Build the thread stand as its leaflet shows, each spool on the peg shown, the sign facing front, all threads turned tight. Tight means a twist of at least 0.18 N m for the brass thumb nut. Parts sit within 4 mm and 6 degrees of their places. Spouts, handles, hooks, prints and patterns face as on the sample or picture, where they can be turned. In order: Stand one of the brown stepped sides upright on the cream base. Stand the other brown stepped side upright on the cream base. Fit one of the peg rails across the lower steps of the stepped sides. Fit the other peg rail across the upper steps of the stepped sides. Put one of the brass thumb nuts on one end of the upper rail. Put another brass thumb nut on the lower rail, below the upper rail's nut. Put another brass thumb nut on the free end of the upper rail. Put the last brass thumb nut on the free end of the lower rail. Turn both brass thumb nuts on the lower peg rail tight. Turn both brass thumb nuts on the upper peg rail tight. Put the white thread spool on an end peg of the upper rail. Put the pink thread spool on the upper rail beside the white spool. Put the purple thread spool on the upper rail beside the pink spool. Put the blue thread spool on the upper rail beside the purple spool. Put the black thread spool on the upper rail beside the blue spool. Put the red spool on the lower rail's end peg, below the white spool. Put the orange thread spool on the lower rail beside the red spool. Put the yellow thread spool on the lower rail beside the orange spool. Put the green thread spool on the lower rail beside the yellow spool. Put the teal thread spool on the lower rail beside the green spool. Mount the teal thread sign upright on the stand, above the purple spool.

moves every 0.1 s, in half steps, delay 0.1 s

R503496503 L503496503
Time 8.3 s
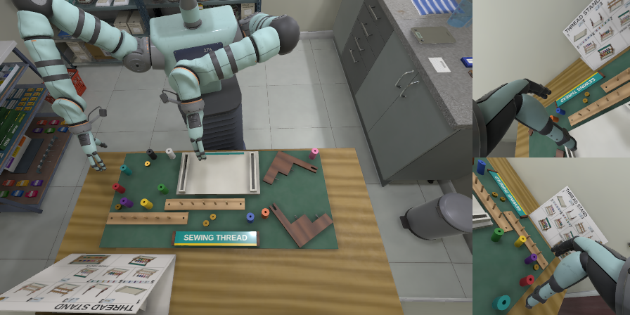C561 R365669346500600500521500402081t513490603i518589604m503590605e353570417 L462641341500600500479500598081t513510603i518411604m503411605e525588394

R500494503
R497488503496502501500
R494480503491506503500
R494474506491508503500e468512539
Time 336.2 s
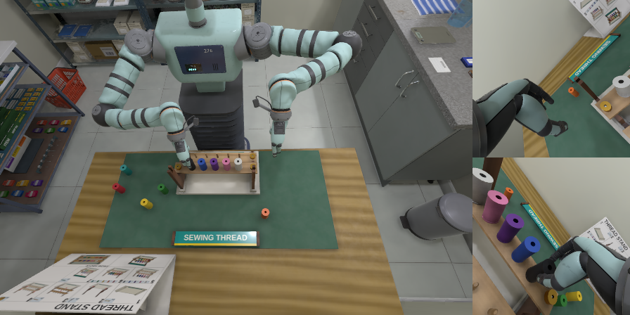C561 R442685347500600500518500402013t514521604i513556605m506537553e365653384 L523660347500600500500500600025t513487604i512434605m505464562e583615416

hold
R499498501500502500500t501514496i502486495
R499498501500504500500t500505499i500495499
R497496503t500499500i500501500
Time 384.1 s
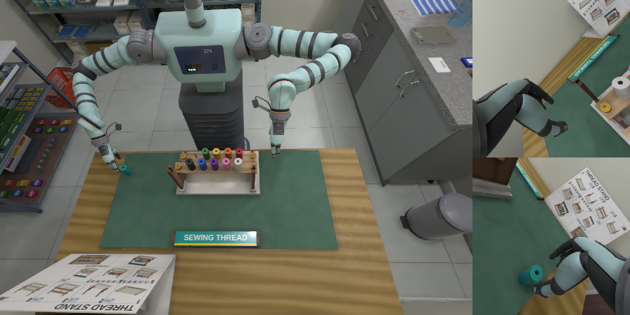C561 R359702356500600500525500403035t512506604i513571605m505536563e323651445 L522660346500600500501500600025t512487604i512435605m505464562e582616415

hold
hold
R503516500t500506500i500495500
R501536499t500511500i500490500
R501540499500500503500t500512500i500489500
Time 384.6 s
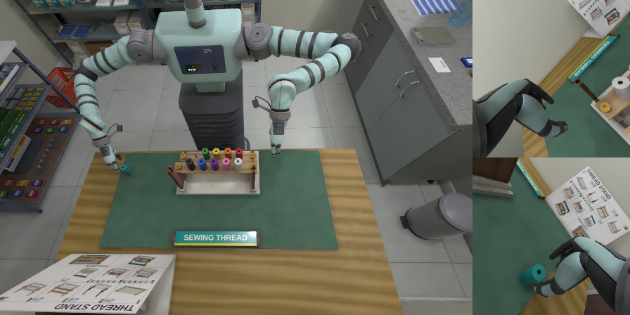C561 R359705356500600500525500403031t512509604i513569606m505536563e324653445 L522660346500600500501500600025t512487604i512435605m505464562e582616415

R501534501t500511500i500488500
R501522501500500500500t500510500i500494500
R501508501t500503500i500494500
R500502503t501501499i501495499
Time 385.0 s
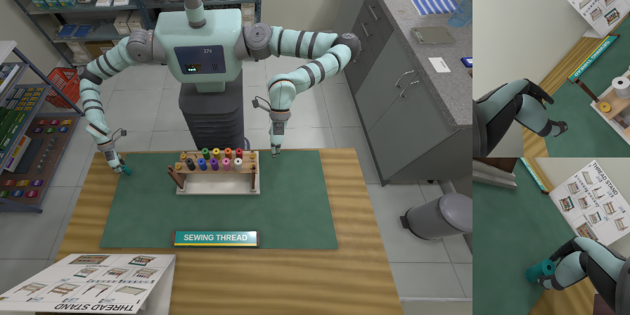C561 R359712355500600500525500403015t512520605i512559606m505536563e326658445 L522660346500600500501500600025t512487604i512435605m505464562e582616415

R500500503t501508497i502487496m500500498
Rt502516495i503482494m500500497
Rt501518495i502483494
Rt501519495i502483495m500500497
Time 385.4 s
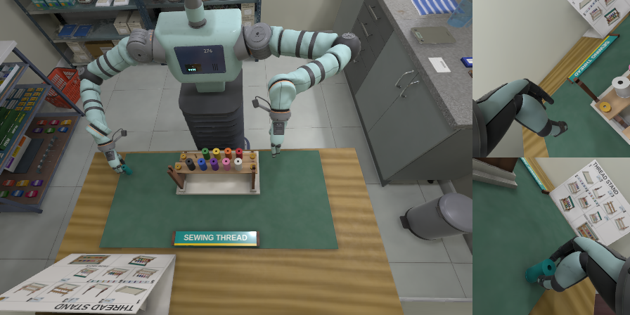C561 R359713355499600500525500403013t513520604i513555605m505536561e326658445 L522660346500600500501500600025t512487604i512435605m505464562e582616415

Rm500500497
R503494503
R513482505500498500500t502518495i503483494m500500497
R524468508
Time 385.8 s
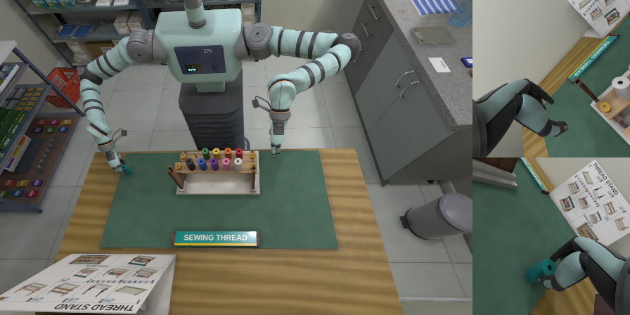C561 R359712355499600500526500403013t512520604i513556605m506536557e326658445 L522660346500600500501500600025t512487604i512435605m505464562e582616415

R546460508500494500500
R566456509500492500500m500500498
R582454510500490500500
R592454512500490500500
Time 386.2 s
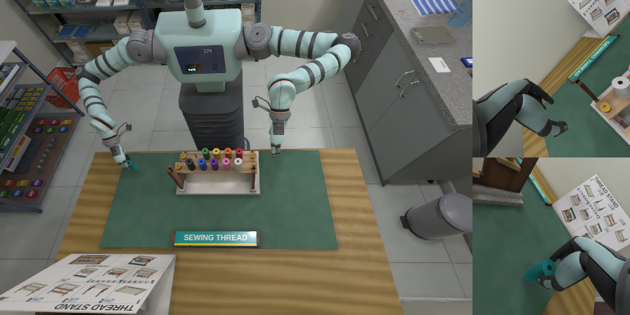C561 R371704357499600500530500405013t513520604i513555605m506536555e325656442 L522660347500600500501500600025t512487604i512435605m505464562e582616415

R593456513500488497500m500501498e515516458
R593458513500488497500
R596460514500488500500
R595462512500488500500
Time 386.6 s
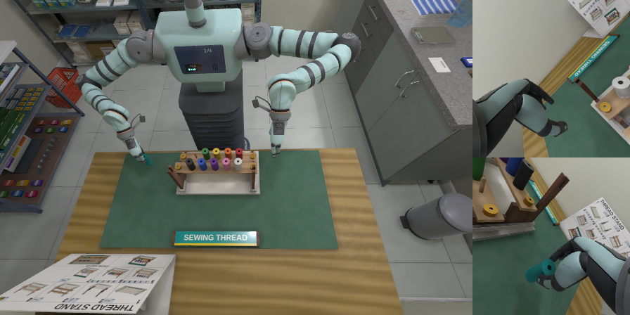C561 R392695359499600500538500408013t513520604i513555605m506537553e328658433 L522660346500600500501500600025t512487604i512435605m505464562e582616415

R595462512501488499500
R597464512501488499500
R599466514499488499500e556516422
R596468514499488499500e564514422
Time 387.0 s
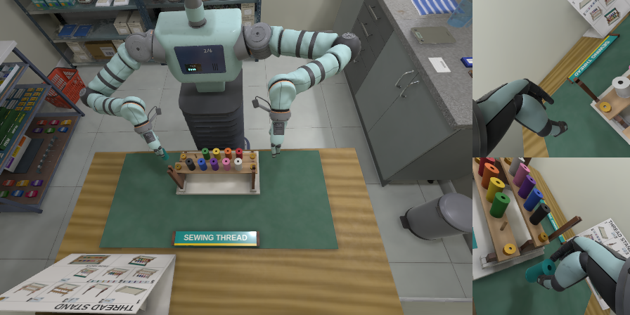C561 R413687362499600500546500411013t513520604i513555605m506537553e336661416 L522660346500600500501500600025t512487604i512435605m505464562e582616415

R596472514501488499500e568508424
R596478514501488499500
R585486513500490500500
R568496510499492499500
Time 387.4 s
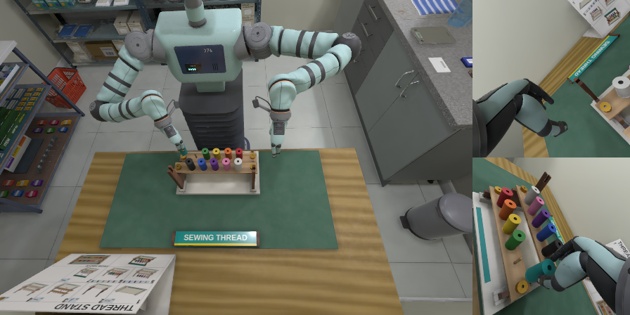C561 R435682364499600500554501416013t513520604i513555605m506537553e351663399 L523660346500600500501500600025t512487604i512435605m505464562e582616415

R544506508500494497500
R520514506
R504510504
hold
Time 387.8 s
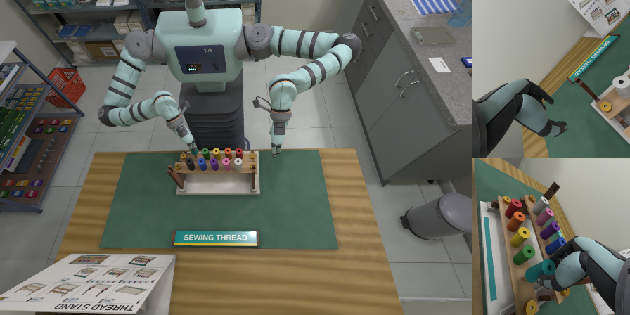C561 R443685365499600500557501418013t513520604i513555605m506537553e360665393 L523660346500600500501500600025t512487604i512435605m505464562e582616415

R499498501
hold
R499498501
R496500501
R494502500
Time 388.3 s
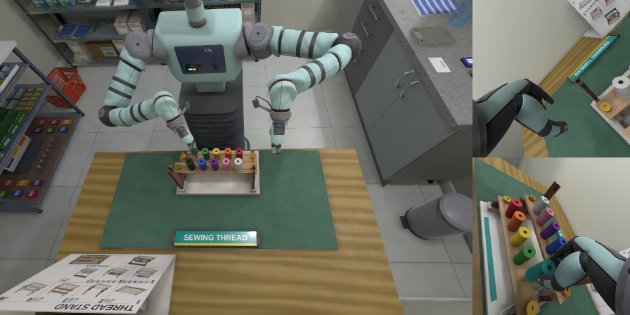C561 R443685365500600500557500418013t513520604i513555605m506537553e360665394 L523660346500600500501500600025t512487604i512435605m505464562e582616415

R497504500
R499506501
R499506501
R499508501
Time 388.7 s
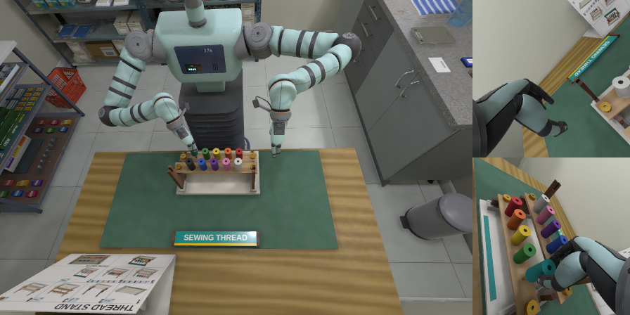C561 R443686365500600500557500418013t513520604i513555605m506537553e360666395 L523660346500600500501500600025t512487604i512435605m505464562e582616415

R499508501
R497508503
R498508504
R500508503
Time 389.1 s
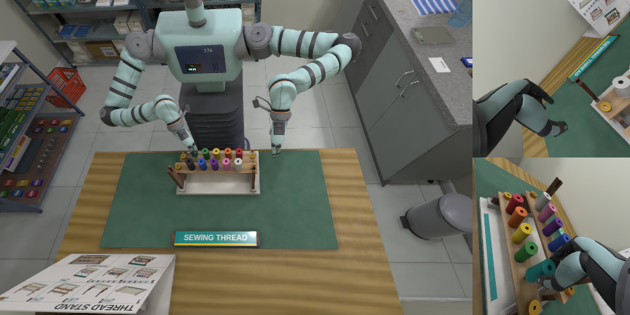C561 R443689365500600500557500418013t513520604i513555605m506537553e360668396 L523660346500600500501500600025t512487604i512435605m505464562e582616415

R499508501
R499508501
R499508501
R499506501
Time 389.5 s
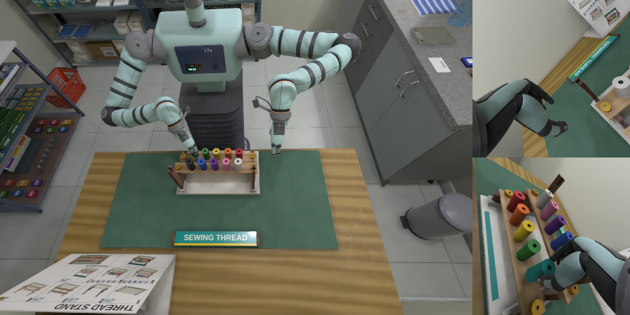C561 R443691365500600500557500418013t513520604i513555605m506537553e360669397 L523660346500600500501500600025t512487604i512435605m505464562e582616415

R498506504
R498508504
R499508501
R499508501
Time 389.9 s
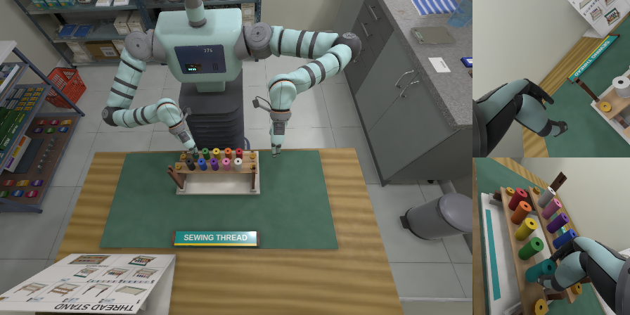C561 R443693365500600500557500418013t513520604i513555605m506537553e359671398 L523660346500600500501500600025t512487604i512435605m505464562e582616415

R499508501
R499506501
hold
hold
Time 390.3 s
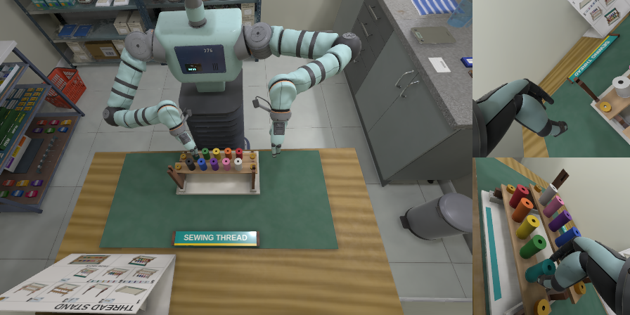C561 R443696365500600500557500418013t513520604i513555605m506537553e359672399 L523660346500600500501500600025t512487604i512435605m505464562e582616415

Rt501514496i501487496
R499498501500502500500t500505499i500496499
Rt500499500i500501500
R499496501499498501500t500499500i501501500
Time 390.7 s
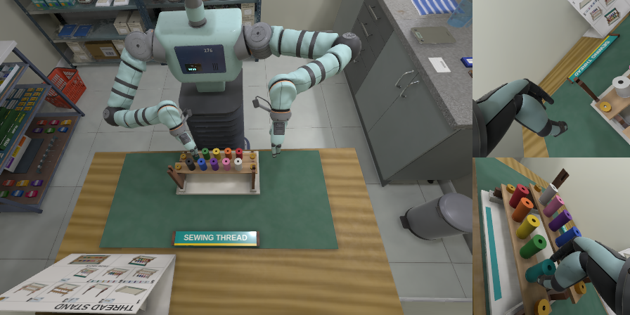C561 R443696365500600500556500417014t513520604i512555605m506537553e359672399 L523660346500600500501500600025t512487604i512435605m505464562e582616415

Rt500498500i501502500
Rt500498500i500502500
Rt500495500i500507500m500500502
Rt500494500i500507500m500499505
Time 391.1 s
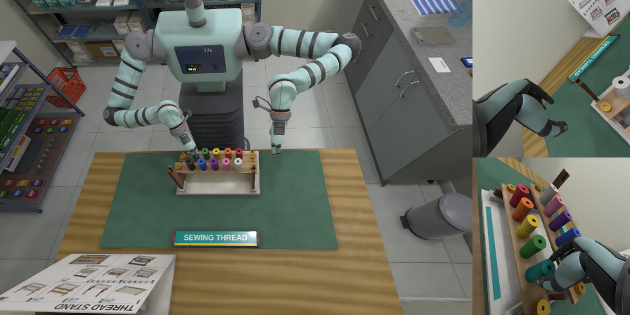C561 R443695364499600500557500418018t513517604i513558605m506537553e359672399 L523660346500600500501500600025t512487604i512435605m505464562e582616415

Rt500496500i500506500m500500505
R498492504t500499500m500500505
R498476504m500500505e503496492
R499456501
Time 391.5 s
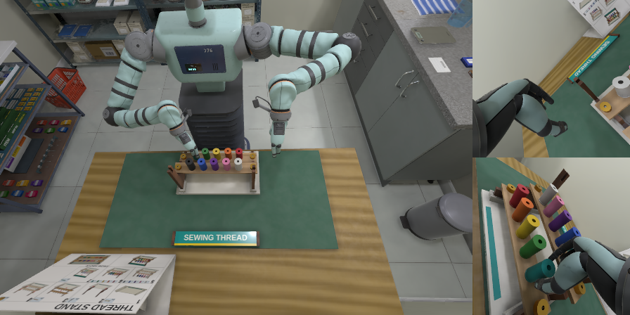C561 R443695365499600500557500418026t512513604i513565605m506537558e359672399 L523660346500600500501500600025t512487604i512435605m505464562e582616415

R492432500500502500500m500500503
R479414495500506500500
R458414488500514500500
R435424482501522499500
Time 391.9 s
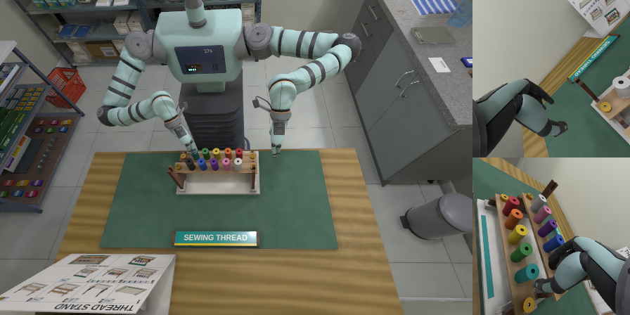C561 R441682364499600500555500417025t512513604i513565605m506537562e358663393 L523660346500600500501500600025t512487604i512435605m505464562e582616415

R417442477500526500500
R404458472500528500500e440462535
R400470471500530500500e441472545
R400474471500532500500e445470547
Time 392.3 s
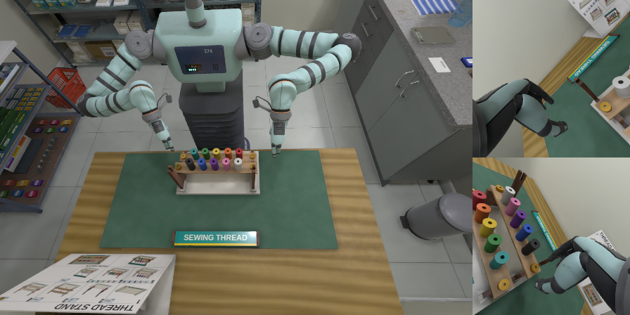C561 R424669358500600500539500408025t512513604i513565605m506537562e346651397 L523660346500600500501500600025t512487604i512435605m505464562e582616416

R400474471499532501500e451468547
R403476471499532501500e459470544
R411478474499528501500e469474537
R424480478500524500500e478478529
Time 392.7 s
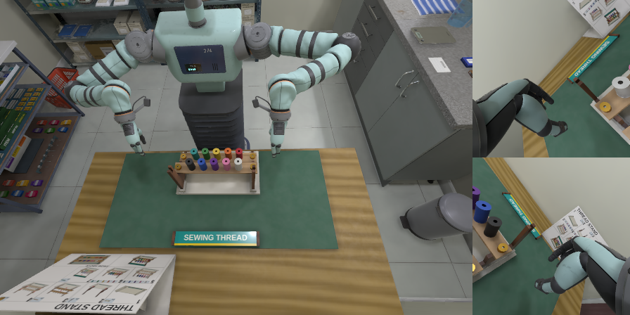C561 R401663352500600500515500401025t512513604i513565605m506537562e335644407 L522660346500600500501500600025t512487604i512435605m505464562e582616416

R442484483501520501500e483484519
R461486491500514503500
R480492497499506501500
hold
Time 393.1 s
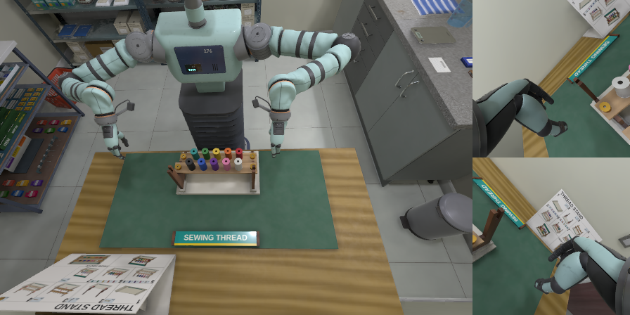C561 R388660347500600500500500400025t512513604i513565605m506537562e331640413 L522660346500600500501500600025t512487604i512435605m505464562e582617415

hold
hold
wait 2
R501498501
hold
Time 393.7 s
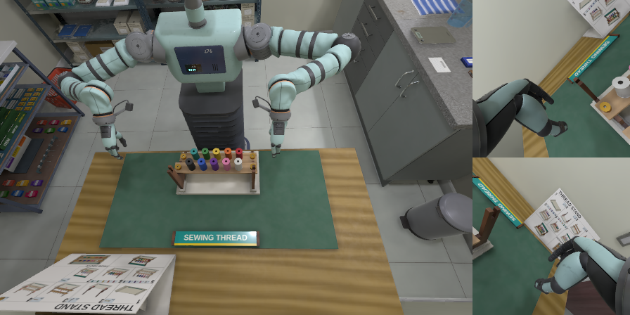C561 R387660347500600500500500400025t512513604i513565605m506537562e330640413 L522660346500600500501500600025t512487604i512435605m505464562e582616415

hold
hold
B502495500
B507484500
B512470500
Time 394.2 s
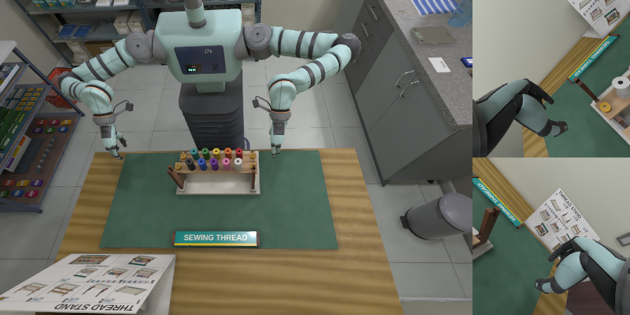C561 R387660347500600500500500400025t512513604i513565605m506537562e330640413 L522660346499600500501500600025t512487604i512435605m505464562e582616415

L483496497500500497500 B517458500
B519453500
B519455500
R503496503 B515463500
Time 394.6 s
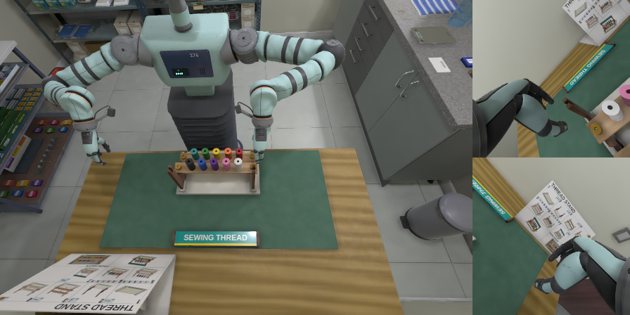C561 R370660340500600500500500400025t512513604i513565605m506537562e313640407 L505660340500600500501500600025t512487604i512435605m505464562e565617407

B510475500
hold
hold
hold
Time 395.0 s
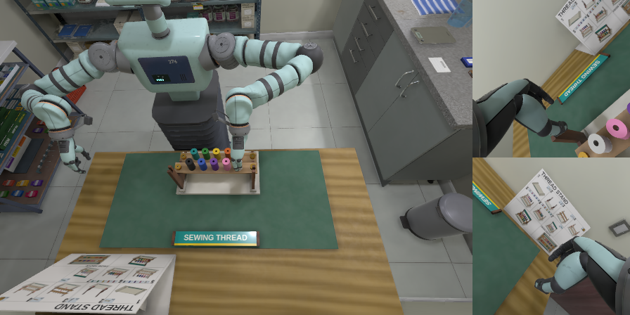C561 R357661335500600500500500400025t512513604i513565605m506537562e302639401 L492660334501600500501500600025t512487604i512435605m505464562e554616405

hold
hold
hold
hold
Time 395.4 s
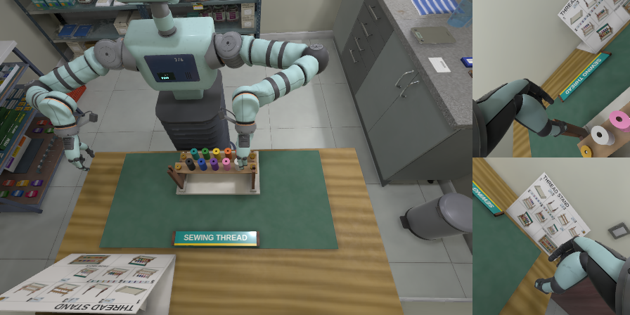C561 R360660336500600500500500400025t512513604i513565605m506537562e302640401 L495660335500600500501500600025t512487604i512435605m505464562e554616404

hold
hold
hold
hold
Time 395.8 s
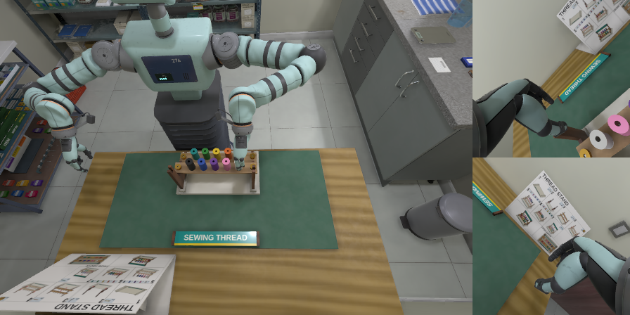C561 R359660336500600500500500400025t512513604i513565605m506537562e302640401 L493660335500600500501500600025t512487604i512435605m505464562e554616404

Lt501503501i501496501m500500505
Lt500511501i502488501m499497519
Lt500518500i504483500m498478536
Lt500520498i505484499m498458536
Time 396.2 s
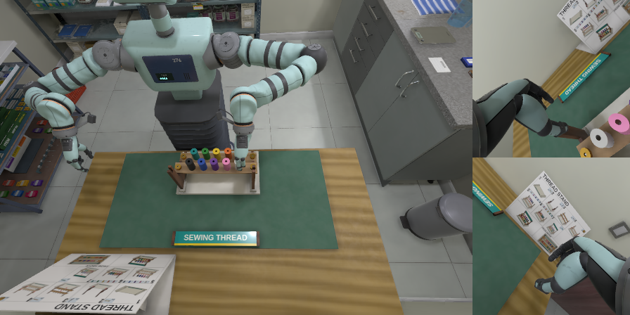C561 R359660336500600500500500400025t512513604i513565605m506537562e302640401 L494660335500600500501500600031t512490605i513430606m505464569e554616404

Li504487498m499450524
Lm500469508
Lm500483501
Lm500493500
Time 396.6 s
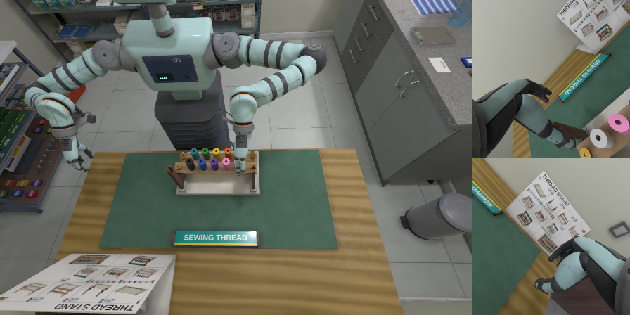C561 R359660336500600500500500400025t512513604i513565605m506537562e302640401 L494660335500600500501500600081t512509603i518412604m503417606e554616404

hold
L497498500t500491502i500503501m500504500
L492498488t500490501i500509501m500511499
L482504473500500497500t500495501i500507501m500500499
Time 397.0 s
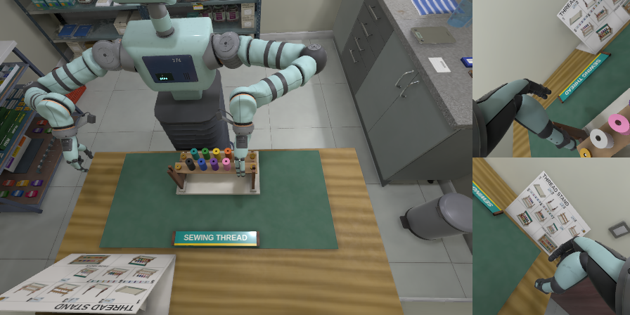C561 R359660336500600500500500400025t512513604i513565605m506537562e302640401 L494660335500600500501500600081t512509603i518411604m503411606e554617404

L471520458500500494500t500491501i500503501m501500500
L464538445499500496500t500498500i500501500m500503500
L459552437497500494500i500504500m500505500
L458556435499500493500i500503500m500505500
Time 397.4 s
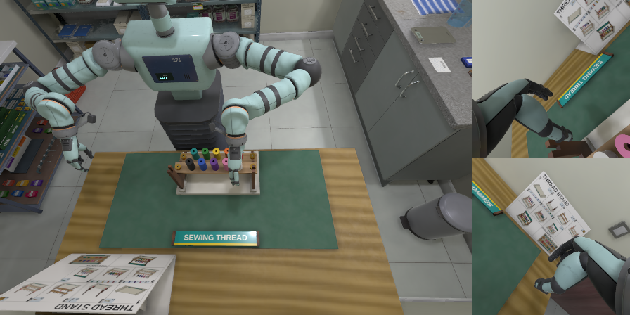C561 R359660336500600500500500400025t512513604i513565605m506537562e302640401 L488665326503600501501499600070t512499605i518418606m504416605e548622393

L458558435499500493500t501500500m500501500
L458560435497500494500t500492500i500502500m500503500
L458560435497500494500t501500500i500500499m500501500
L458562435497500494500t500496500i500501500m500502500
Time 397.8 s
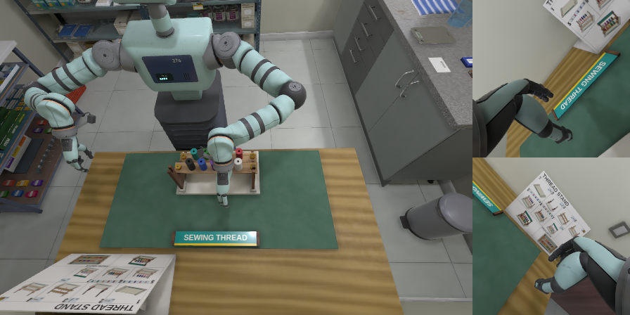C561 R359660336500600500500500400025t512513604i513565605m506537562e302640401 L479679310508600501501499600065t513498605i518421606m504420605e536633379

L458562435497500494500t500504500m500501500
L458560435497500494500m500501500
L458560435497500494500m500499500
L460558438497500494500
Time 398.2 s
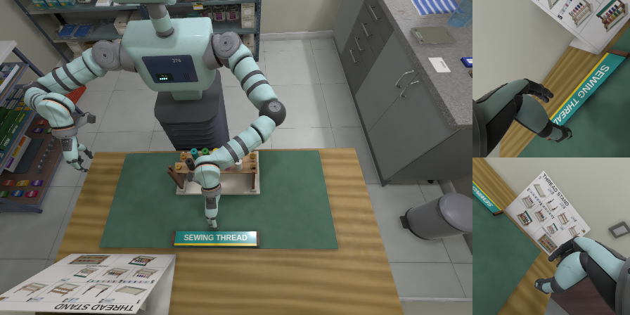C561 R359660336500600500500500400025t512513604i513565605m506537562e302640401 L469693295512599501501499600064t513498605i518422606m504422605e519642369

L466554447497500494500
L474546458i500500499
L485536473497500497500
L493526487
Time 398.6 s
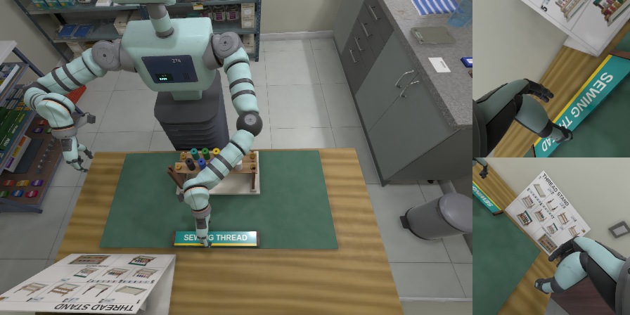C561 R359660336500600500500500400025t512513604i513565605m506537562e302640401 L462705283516599501500499600065t513499605i518422606m504421605e500648364

L499512496m500501500
L501502501
hold
hold
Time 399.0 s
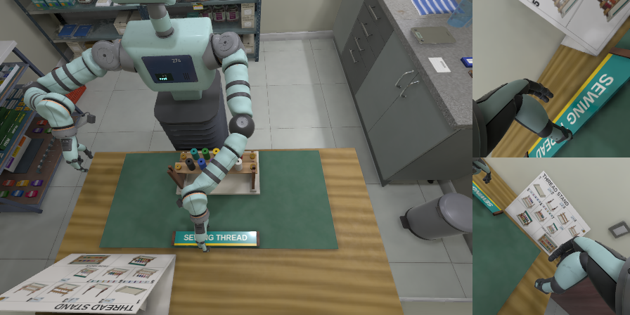C561 R359660336500600500500500400025t512513604i513565605m506537562e302640402 L460709281517598500500500600065t513499605i518422605m504422605e496650364

hold
hold
L503496503
L504496502
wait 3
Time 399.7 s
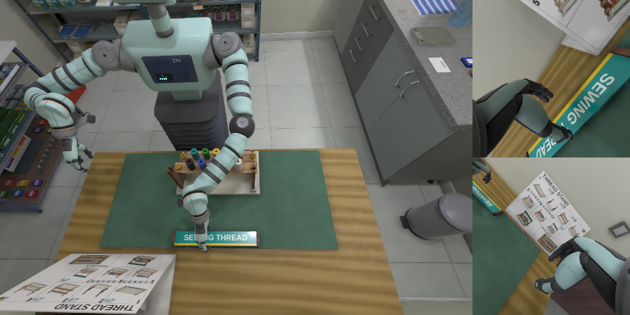C561 R359660336500600500500500400025t512513604i513565605m506537562e302640402 L461709281517598500500500600065t513499605i518422605m504422605e496650364

Rt500499500i500502500m500500501
Rt500494501i501508501m499501511
Rt500485501i502516501m498511529
Rt500480499i504520499m498536540
Rt500482498i504514498m499546531
Ri503508498m500542515
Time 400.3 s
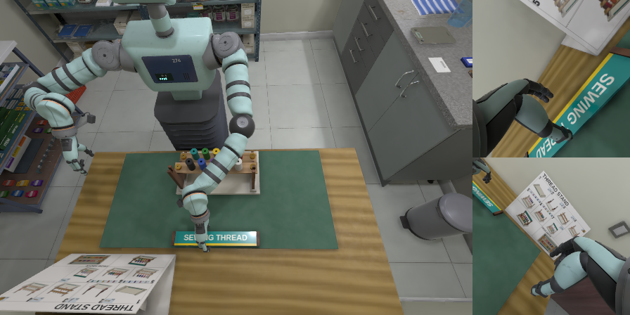C561 R359660336500600500500500400050t512500605i515581606m504546591e302640402 L461709281517598500500500600065t513499605i518422605m504422605e496650364

Rm500522502
Rm500511500
Ri500501500
Rm500503500
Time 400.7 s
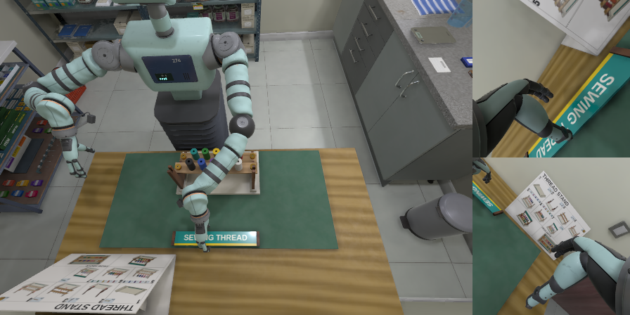C561 R359660336500600500500500400081t512489603i518589604m503587605e302640402 L461709281517598500500500600065t513499605i518422605m504422605e496650364

L501506504
L500524503
L500536503
L500538503
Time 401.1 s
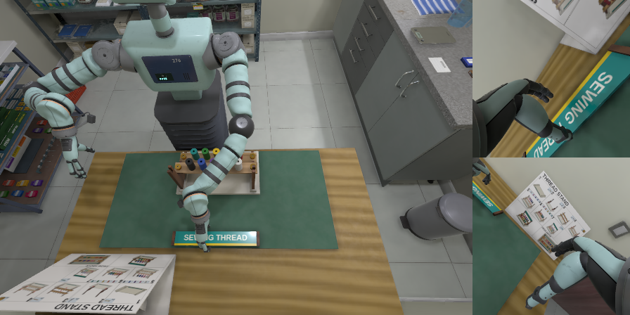C561 R359660336500600500500500400081t512489603i518589604m503590606e302640402 L460712281517598500500500600065t513499605i518422605m504422605e494651364

L500536503
L501530504
L501516504
L503504503
